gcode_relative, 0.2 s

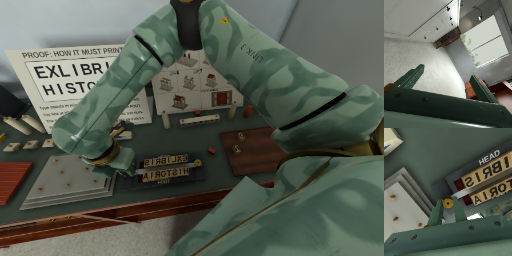R 430 25 831, 0 -1 -100, -72 -69 1, 23. L -117 441 521, -93 37 -8, 21 67 71, 110. Base. Head -38 51. Camera 186 -47 1233, 49 -39 -78, -62 -79 0

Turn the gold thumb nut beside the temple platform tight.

T1 G91 G1 X0.0 Y0.0 Z0.0 A0.1 B0.1 C-0.3 S0.0
